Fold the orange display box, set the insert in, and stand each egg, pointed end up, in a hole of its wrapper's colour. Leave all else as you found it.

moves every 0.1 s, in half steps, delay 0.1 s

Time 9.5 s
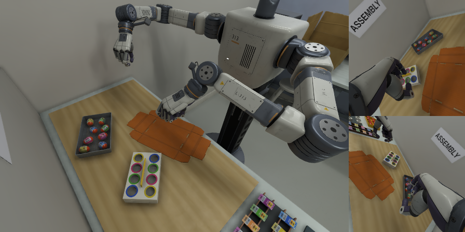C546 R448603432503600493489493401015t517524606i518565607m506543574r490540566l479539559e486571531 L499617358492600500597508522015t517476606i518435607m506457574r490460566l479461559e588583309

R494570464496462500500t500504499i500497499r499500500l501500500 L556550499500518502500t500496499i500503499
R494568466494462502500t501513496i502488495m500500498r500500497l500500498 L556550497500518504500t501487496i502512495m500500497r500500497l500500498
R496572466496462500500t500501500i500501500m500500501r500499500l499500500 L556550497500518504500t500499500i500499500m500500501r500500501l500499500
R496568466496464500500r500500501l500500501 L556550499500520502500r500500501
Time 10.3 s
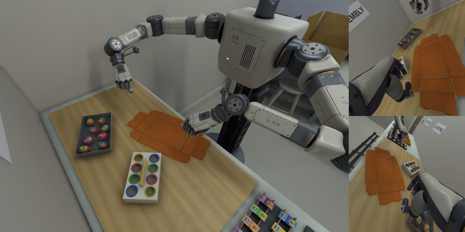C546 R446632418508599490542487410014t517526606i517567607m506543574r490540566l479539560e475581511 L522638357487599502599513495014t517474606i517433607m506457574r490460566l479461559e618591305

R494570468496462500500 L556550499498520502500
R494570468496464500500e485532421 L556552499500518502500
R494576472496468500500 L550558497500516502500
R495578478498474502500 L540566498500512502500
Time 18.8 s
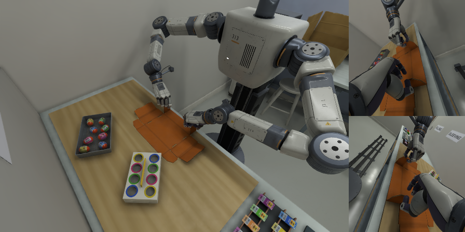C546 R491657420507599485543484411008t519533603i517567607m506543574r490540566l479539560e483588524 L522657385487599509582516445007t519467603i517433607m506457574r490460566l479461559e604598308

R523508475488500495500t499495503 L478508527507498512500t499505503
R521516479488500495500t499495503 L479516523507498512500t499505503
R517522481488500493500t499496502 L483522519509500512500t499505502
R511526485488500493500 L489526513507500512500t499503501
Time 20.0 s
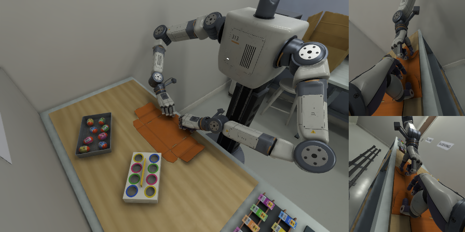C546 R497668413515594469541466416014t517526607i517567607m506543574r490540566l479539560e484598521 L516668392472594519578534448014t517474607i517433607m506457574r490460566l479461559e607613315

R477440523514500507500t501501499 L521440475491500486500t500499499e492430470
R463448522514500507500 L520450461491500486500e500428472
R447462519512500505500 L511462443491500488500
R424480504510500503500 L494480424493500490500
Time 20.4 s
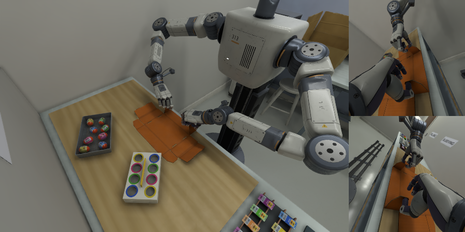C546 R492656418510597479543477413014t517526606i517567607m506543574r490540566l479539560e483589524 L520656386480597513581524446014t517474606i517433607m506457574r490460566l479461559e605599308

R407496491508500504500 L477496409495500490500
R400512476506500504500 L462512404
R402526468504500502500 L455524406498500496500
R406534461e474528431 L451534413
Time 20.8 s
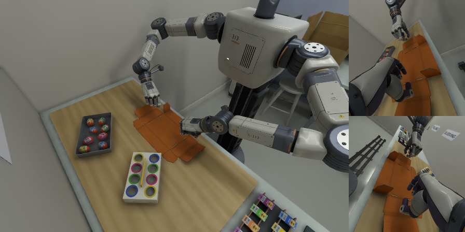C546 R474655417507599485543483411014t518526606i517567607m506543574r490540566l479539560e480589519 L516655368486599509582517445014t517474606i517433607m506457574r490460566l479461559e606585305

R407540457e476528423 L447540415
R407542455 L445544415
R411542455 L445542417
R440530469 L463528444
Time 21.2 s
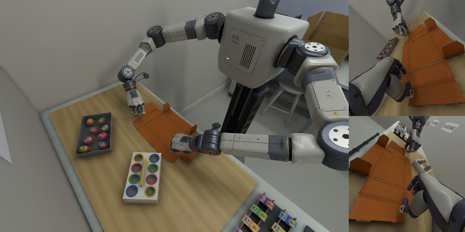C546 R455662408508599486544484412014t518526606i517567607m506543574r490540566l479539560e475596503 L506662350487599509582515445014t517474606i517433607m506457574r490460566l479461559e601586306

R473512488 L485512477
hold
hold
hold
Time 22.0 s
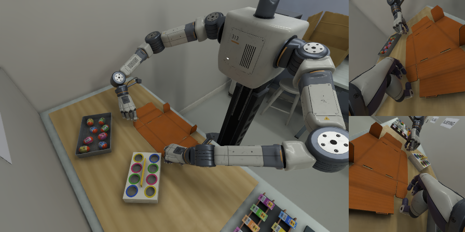C546 R447666404507599486543484411014t518526606i517567607m506543574r490540566l479539560e474599495 L501666343487599509582516445014t517474606i517433607m506457574r490460566l479461559e599591308

R500502500
hold
hold
R502512500 L500512502
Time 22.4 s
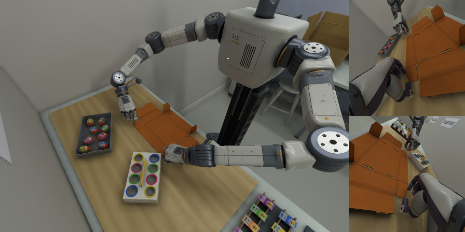C546 R447666404507599486543484411014t518526606i517567607m506543574r490540566l479539560e474599494 L501666343487599509582516445014t517474606i517433607m506457574r490460566l479461559e599592308

R504524500 L500524504
R504530498 L500530506
R502528498 L498528504
R508518494 L494518508
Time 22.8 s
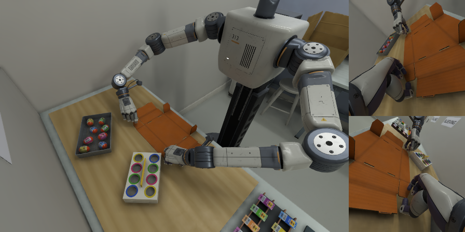C546 R447670404507599486544484411014t518526606i517567607m506543574r490540566l479539560e475601494 L501670344487599509582516445014t517474606i517433607m506457574r490460566l479461559e598594308

R511506489 L491506513
R513504485 L489504515
R511504485t500499501 L487504513
R509500487e496494496 L489500511t501500501
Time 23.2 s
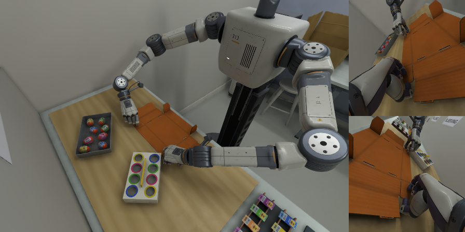C546 R449672403507599486543484411014t517526606i517567607m506543574r490540566l479539560e475602493 L499672345487599508582515445014t516474606i517433607m506457574r490460566l479461559e597595309

R509494487 L491494511e488494501
R507486488t501503500 L491486511e492486498
R509476487t501504498 L491476511t502497498e494480496
R513466487t501505497 L489466515t502496497
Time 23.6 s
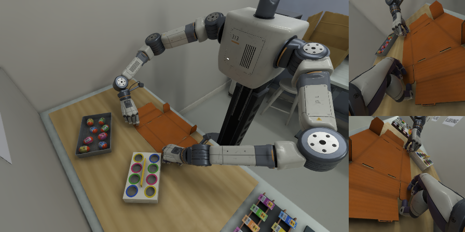C546 R449671402507599486543485411018t516523609i517567607m506543574r490540566l479539560e474600493 L498671346488599508582515445017t516477609i517433607m506457574r490460566l479461559e596594309

R517464483t502507496 L487462519t502495496
R523466477 L483464523t503493496
R524472473t503508496 L480470527
R528478468t503508497 L476478531t503493498
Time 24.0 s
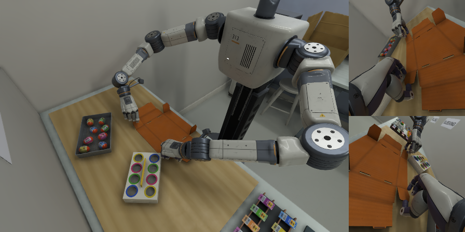C546 R451663400506599486543485411018t515523607i517567607m506543574r490540566l479539560e473597494 L497663348487599508582515445017t516477607i517433607m506457574r490460566l479461559e594589308

R530486466t503507498 L474484534t503494498
R528490466 L474490534
R526494470 L474494532502500500500t502498501e471488510
R526498470496500498500t501499503 L474498530504500504500t501500503
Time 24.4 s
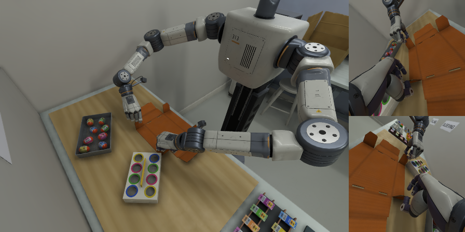C546 R456658394507599486544484411009t518531602i517567607m506543574r490540566l479539560e472596492 L492658354487599508582516445010t518469602i517433607m506457574r490460566l479461559e589586309

R528500470492500496500t501498503 L474502532504500506500t501502503
R526506472490500495500t500496505 L478508529505500510500t500504504
R523510475490500493500t500495504 L478512527507500512500t500506505
R519516479488500493500t499495504e506518494 L481518521509500512500
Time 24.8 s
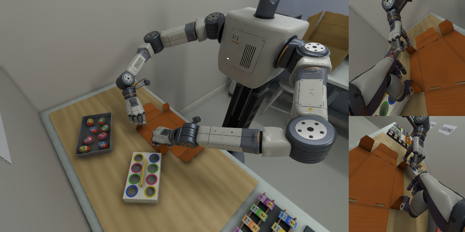C546 R462658388509598481543479412010t519531604i517567607m506543574r490540566l479539560e473598490 L486658360483598511581521446009t519469604i517433607m506457574r490460566l479461559e584587312

R517522481488500495500t499496502 L485520517509500512500t499504502
R511528487488500495500 L491528513507500510500
R508532494490500495500t499498500 L492532508507500510500t499502500
R502534500492500496500 L498534504506498508500t499501500
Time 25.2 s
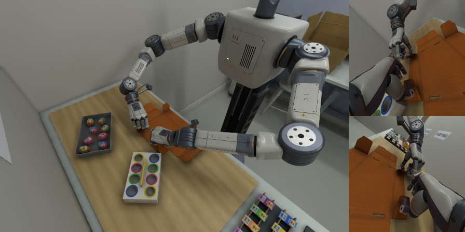C546 R465662384513595473542470414015t518525608i517567607m506543574r490540566l479539560e474603489 L483662364475596517579530447015t518475608i517433607m506457574r490460566l479461559e584595314

R498534502494500498500t499500499 L502534498504498508500t499500500
R496528502494500498500 L504530494502500506500
R496518504 L506520494t500499499
R492488508504500502500t500500499 L506488494496500496500
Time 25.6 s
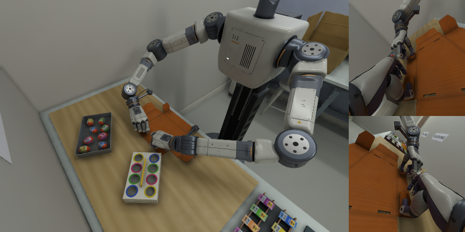C546 R465668384516594469542465416015t517525607i517567607m506543574r490540566l479539560e477608488 L483668364471594520578535448015t517475607i517433607m506457574r490460566l479461559e588605316

R487462513512500505500 L509462487493500488500e487432477
R481444515514500507500 L511442481491500486500e488414473
R483442521514500507500t500501500 L521442477491500486500e499424476
R488450527512500505500 L532452472493500488500e515438477
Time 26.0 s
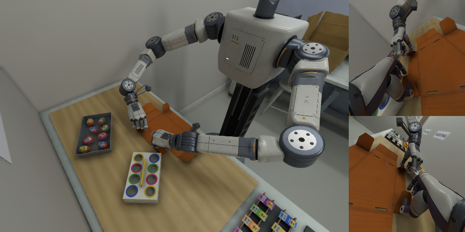C546 R463662386513596474543471414015t517526606i517567607m506543574r490540566l479539560e475603490 L485662361476596516580529447014t517474607i517433607m506457574r490460566l479461559e586595313

R496460526512500505500t500494500i499507500 L544464469493500490500t499506500i499493500e533450476
R517476523514500507500t499490500i499510500 L560480466493500490500t498510501i498490500e551466475
R543490518514500507500t499491501i499509500 L576492466495500490500i499491500e561476476
R561500515512500505500 L588508467496500492500t499505500e573484478
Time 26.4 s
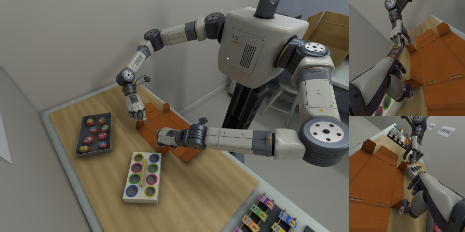C546 R462654392508598484543482412022t517521606i517573607m506543574r490540566l479539560e473595494 L494654355483598511582520446022t516479607i517427607m506457574r490460566l479461559e593584308

R567506514510500505500 L593514473498500494500e575488482
R567518512510500503500 L591526483498502496500t501500499
R565528510508500504500 L584536493498502496500
R558548503510500503500e497502488 L572552504498500496500
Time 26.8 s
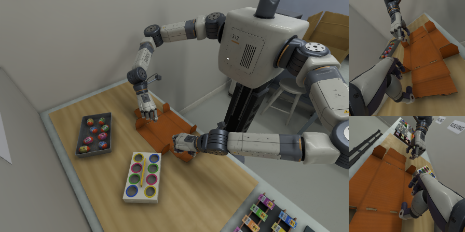C546 R475655395504600492544491411029t516516607i516577607m506543574r490540566l479539560e472591498 L513657349487599508582515445029t516484607i516423607m506457574r490460566l479461559e608581304

R550560497510500505500 L557556509498500496500
R528542494 L531538508
R512516497502498502500 L510514503500500498500
R500502500
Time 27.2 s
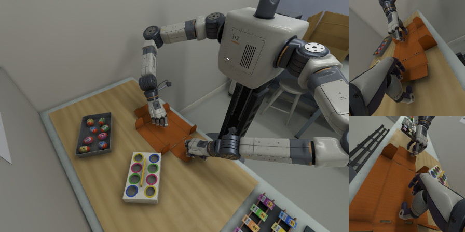C546 R485665395501600498544498410029t516516607i516577607m506543574r490540566l479539560e472593495 L525667350489599507582513445029t516483607i516423607m506457574r490460566l479461559e615584304

hold
hold
hold
hold
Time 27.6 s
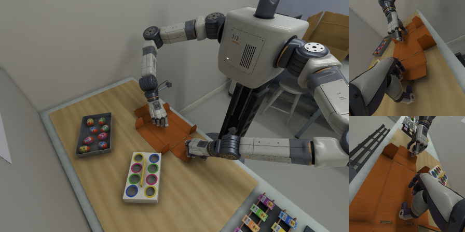C546 R485665395501600498545498411029t516516607i516577607m506543574r490540566l479539560e472593494 L525667350490599507583512445029t516483607i516423607m506457574r490460566l479461559e615584304

R502498500
hold
hold
hold
R496518500502500500500 L494512504
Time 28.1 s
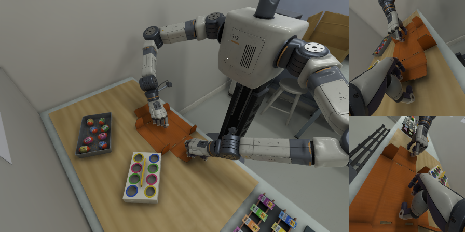C546 R486665395501600498545498411029t516516607i516577607m506543574r490540566l479539560e472593494 L525667350490599507583512445029t516483607i516423607m506457574r490460566l479461559e615584304

R496536498504500500500 L487524511
R498540498 L483524515
R498532498 L481514517e470504504
R498520500500500502500 L481502521
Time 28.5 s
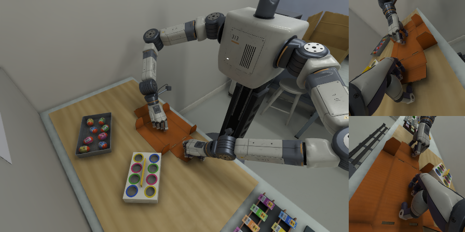C546 R485671395501600500545500411029t516516607i516577607m506543574r490540566l479539560e472595492 L522671352490599507583512445029t516483607i516423607m506457574r490460566l479461559e612586304

R500516502 L481490521
Rt500499500 L481476519502500502500
L479464517502500504500
L475452521502500504500
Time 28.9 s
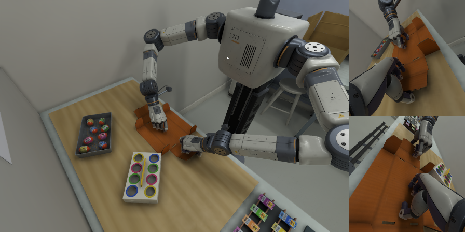C546 R485672395499600500544500410029t516517607i516577607m506543574r490540566l479539560e472596492 L519668357489599508582514445029t516483607i516423607m506457574r490460566l479461559e607586305

Ri499500501 L474446528502500504500
L468444534
L462450538502500502500
L456458545504500506500
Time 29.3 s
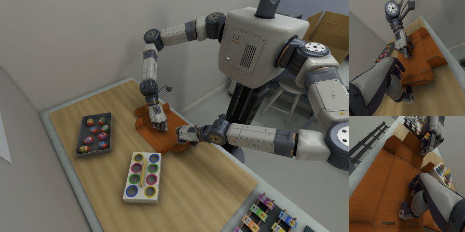C546 R485672395499600500545500410029t516517606i516577607m506543574r490540566l479539560e472596492 L513657363486599509582516445029t516484607i516423607m506457574r490460566l479461559e605584305

Rt501498501 L455468549507500510500
L453480551511500513500t500499500e467522512
Ri499501502 L453490549513498515500t500499500e473534514
L460498540511498515500e483540513
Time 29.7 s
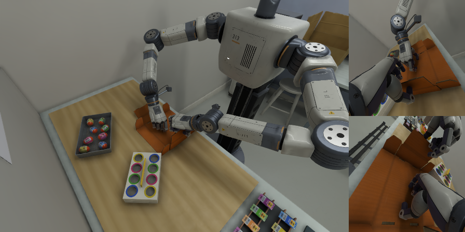C546 R485672395499600500545500410029t516516607i516577607m506543574r490540566l479539560e472596492 L504650373479597514580525446030t516485607i516423607m506457574r490459567l479461559e598585307

L475502525509498512500t500498499r500501499
L505502490500500498500t500498499
L534500456491500484500
Rt501499500 L547498439485500479500
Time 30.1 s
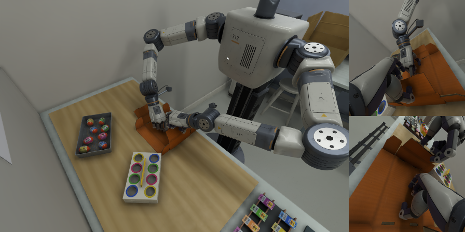C546 R485672395499600499545500411029t516516607i516577608m506543574r490540566l479539560e472596492 L502649376476596516580529447029t516483607i516423607m506457574r490460566l479461559e595589308

Ri499502501 L547496443485500477500
R498510506 L530482462487500479500
R494502508500500498500 L507468488489500481500t500501500
R487480519498500496500i499502501 L479468519491500486500
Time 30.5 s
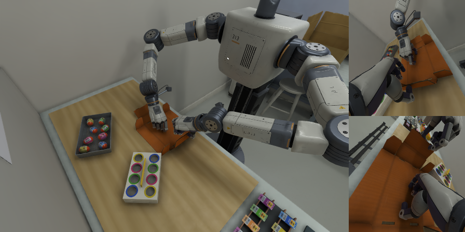C546 R485672395500600500545500411029t516517607i516577608m506543574r490540566l479539560e472596492 L511647366490599506583512445028t516483606i516423607m506457574r490460566l479461559e600579305

R476456529496500496500 L457478547494500492500e429478520
R459446546492500496500i500499500e505470556 L451496557
R446456563492500496500t499501500i500499499 L455512553
R432470576492502496500 L464530542
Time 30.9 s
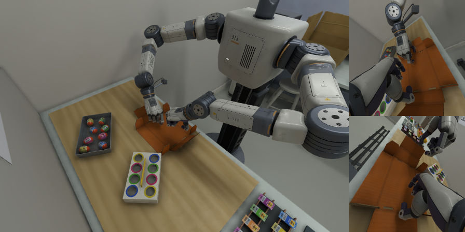C546 R478663402502600496545495411031t517516607i516578608m506543574r490540566l479539560e473592500 L503644374496600503583505445029t516483607i516423607m506457574r490460566l479461559e588574308

R428484578494500496500 L472540532500500500500
R427496582494500496500 L477550523500500498500
R430508578496500496500 L483558517
R442528565496500498500e513502525 L489574513498500498500
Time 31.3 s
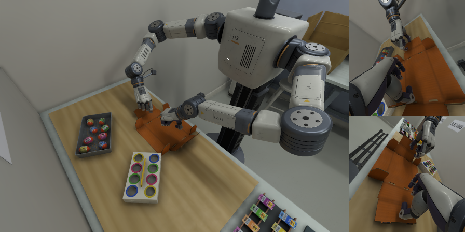C546 R464660419504599490544489411029t516517607i516578608m506543574r490540566l479539560e477590513 L497653381497600503583504445029t516483607i516423607m506457574r490460566l479461559e579580313

R459542546498500498500e506508508 L492580508498500496500
R477534525 L496554504
hold
R500502500
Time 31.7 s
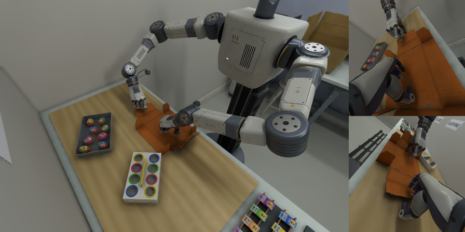C546 R456667427506599489544487411029t516517607i516578608m506543574r490540566l479539560e479591516 L496665382499600501583502445029t516483607i516423607m506457574r490460566l479461559e575588317

L502498500
hold
hold
R504514494 L498520500498500498500
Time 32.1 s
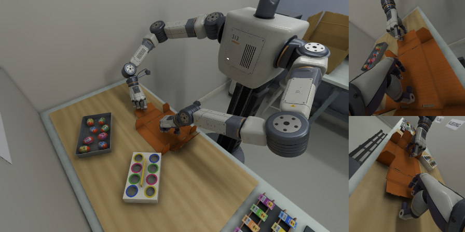C546 R456667427506599489544488411029t516517607i516578608m506543574r490540566l479539560e479591516 L496665382498600501583502445029t516483607i516423607m506457574r490460566l479461559e575588317

R509526489 L500536500
R515524485 L500538500498500498500
R517512481 L500532498
R519500479 L500520498
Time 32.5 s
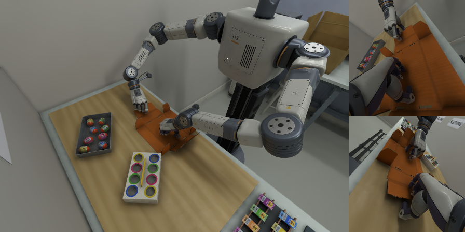C546 R458671425506599489544488411029t516517607i516578608m506543574r490540566l479539560e479593515 L496671382500600500583500445029t516483607i516423607m506457574r490460566l479461559e574591319

R519492479498500500500 L502516500
R515478479496500498500
R515464477496500498500
R517452475496500498500
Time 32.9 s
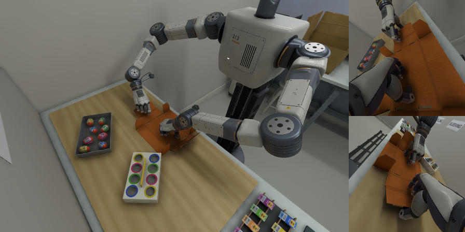C546 R463668421506599488544486411029t516516607i516578608m506543574r490540566l479539560e479594514 L496672382499600500583500445028t516483606i516422607m506457574r490460566l479461559e574592319

R522444473496500498500e494476502 Lt501501501i500500501
R528446466
R534450458496500496500
R539460452494500494500t501500499
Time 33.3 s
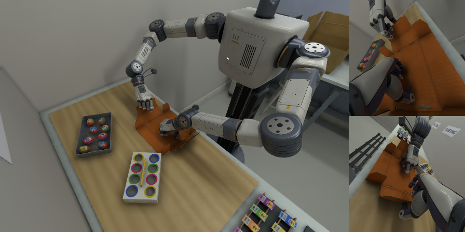C546 R468657414507599485544484412030t516516607i516578608m506543574r490540566l479539560e478589514 L496672382499600500583500445029t516483607i516423607m506457574r490460566l479461559e573592319

R541468450490500495500 Lt501501500
R541478450486500493500t501501499 Li499500501
R539488452481500489500
R532496462483500489500t501502499r500499499 Li499499501
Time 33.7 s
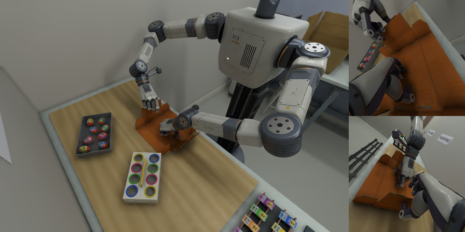C546 R477650404511597477543475414031t516515607i516578608m506543574r490541567l479539560e477590512 L496672382499600500583500445029t516483607i516423607m506457574r490460566l479461559e573592319

R519498477488502493500
R488502509502502502500
R464502536516500507500e497472510
R449500553525500511500e497462514 Lt501502500
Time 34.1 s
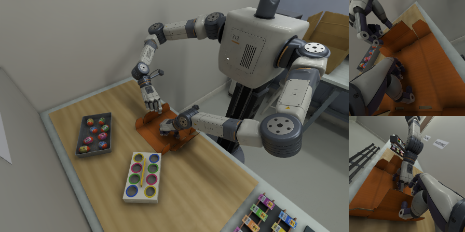C546 R479649402513596474543471414028t517517606i516578608m506543574r490540566l479539560e477593511 L496672382499600500583500445029t516483607i516423607m506457574r490460566l479461559e573592319

R449496551525500513500e497464510 Lt501502501
R460480532523500513500e494470500 L500508500
R473464510523500511500t499499500 L500496502
R483460477516500507500 L497468512i499498501e490478501
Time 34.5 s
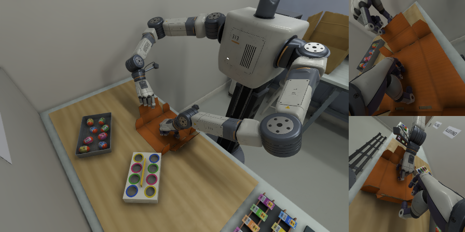C546 R469647412504599490544489411028t517517606i516578608m506543574r490540566l479539560e476585513 L496671382500600500583500445029t516484607i516423608m506457574r490460566l479461559e573592319

R483468451512500505500 L492436527t501500500
R470484436 L491418551t500499499i500500499
R460498436504500502500 L492424563i500501499
R472504460 L495454544
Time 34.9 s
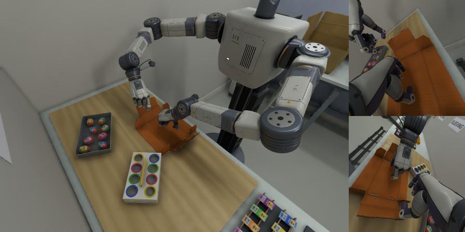C546 R464641402501600498545498411029t516517607i516578608m506543574r490540566l479539560e472583503 L495659390500600500583500445030t517484607i516422608m506457574r490460566l479461559e571586320

R487502485 L497482518
Lt499500500
hold
R502500500
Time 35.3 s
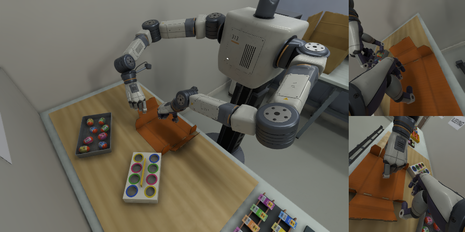C546 R461642398501600499545498410029t516517607i516578608m506543574r490540566l479539560e471584496 L494655394500600500583500445029t516484607i516422608m506457574r490460566l479461559e568584321

hold
hold
L500504500
hold
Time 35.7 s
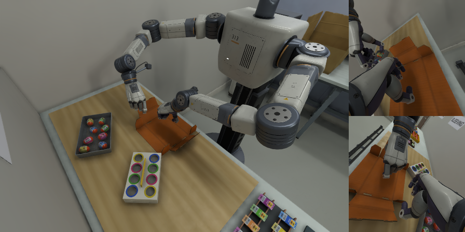C546 R461642398501600499545498410029t516517607i516578608m506543574r490540566l479539560e471584496 L494655394500600500583500445029t516484607i516422608m506457574r490460566l479461559e568584321

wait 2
Lt501500501i500499502
Lt502504508i499494510
Lt503513515i499483516
Lt498523515i499478514
